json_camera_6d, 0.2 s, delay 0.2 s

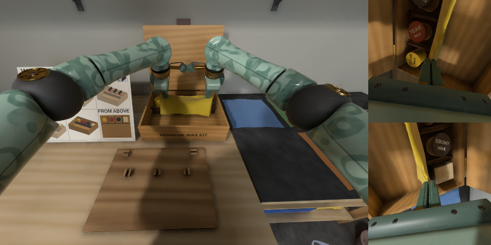R 107 -125 590, 0 47 88, -1 -88 47, 2. L -85 -125 591, -1 47 88, 0 88 -47, 2. Base. Head 0 42. Camera 438, 0 -74 -67
{"right": {"position": [0.107, -0.125, 0.590], "rotation": [-1.000, 0.006, 0.000, -0.006, -0.880, 0.474], "gripper": 0.002}, "left": {"position": [-0.085, -0.125, 0.591], "rotation": [1.000, 0.001, 0.007, 0.003, 0.882, -0.471], "gripper": 0.002}, "base": [0.000, 0.000, 0.000], "head": [0.002, 0.732]}

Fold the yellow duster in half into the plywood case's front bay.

{"right": {"position": [0.108, -0.098, 0.589], "rotation": [-1.000, 0.006, -0.011, -0.011, -0.877, 0.481], "gripper": 0.004}, "left": {"position": [-0.085, -0.097, 0.590], "rotation": [1.000, 0.005, 0.004, -0.002, 0.879, -0.477], "gripper": 0.000}, "base": [0.000, 0.000, 0.000], "head": [0.001, 0.732]}
